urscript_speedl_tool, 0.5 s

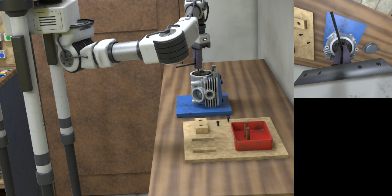R 150 489 1756, 0 100 0, -43 0 90, 4. Base. Camera 657, -3 32 95, 100 8 0

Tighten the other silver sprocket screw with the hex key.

speedl(in_tool([0.000, 0.000, 0.000, -0.01, 0.01, 2.20]), a=5)
rq_move(255)
set_base([0.000, 0.000, 0.000])
